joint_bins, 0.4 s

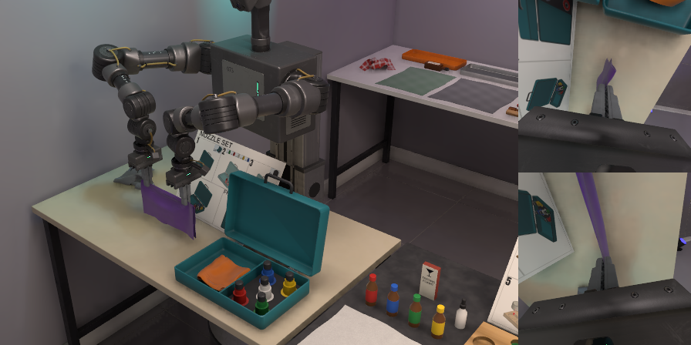R joints 99 19 -113 113 -68 0 -93, 455 -140 151, 0 0 -100, 99 10 0, 2. L joints 99 6 -112 110 -67 2 108, 434 52 151, -1 0 -100, 99 10 -1, 2. Torso joints 793. Base. Camera 1457 1595 1230, -58 -67 -47, -75 66 -2

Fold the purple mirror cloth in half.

120 126 125 122 131 123 124 12 120 127 124 121 131 122 123 13 128 128 128 128
